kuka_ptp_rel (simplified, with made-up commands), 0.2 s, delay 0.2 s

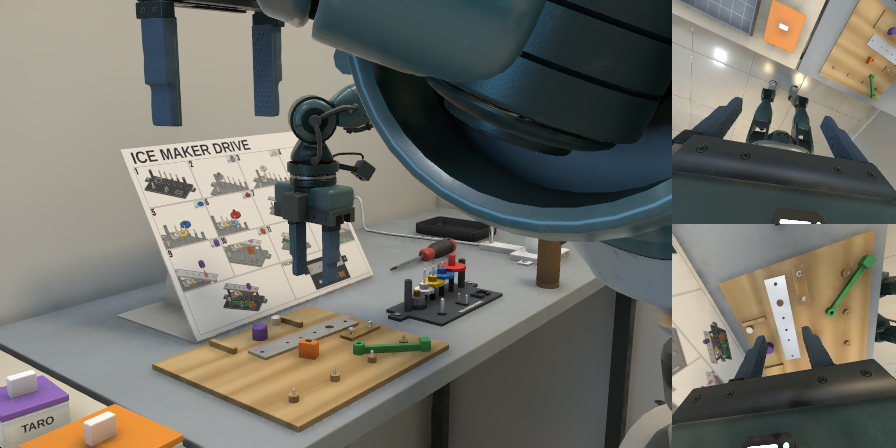R joints 91 52 -108 90 -89 73 -39, 496 -303 954, 0 0 -100, -97 23 0, 49. L joints 112 29 -84 112 -65 98 -94, 346 66 1200, 0 0 -100, 0 -100 0, 110. Torso joints 475. Base. Camera -16 507 1226, 50 -84 -21, -86 -51 -1

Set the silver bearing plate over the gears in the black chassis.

R: PTP_REL {A1 -1.77, A2 -0.90, A3 -0.31, A4 -1.15, A5 -0.79, A6 -1.67, A7 0.11}
L: PTP_REL {A1 -0.02, A2 0.06, A3 0.00, A4 0.03, A5 -0.01, A6 -0.01, A7 -0.03}
